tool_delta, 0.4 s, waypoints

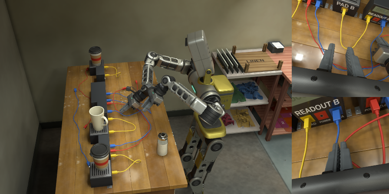R -148 1280 1503, -75 64 -18, -18 6 98, 3. L -6 1124 1346, -61 78 -12, -19 0 98, 24. Base. Camera 2411, 0 61 79, 100 0 0

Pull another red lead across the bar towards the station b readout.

R499499502499500499503 L500500500
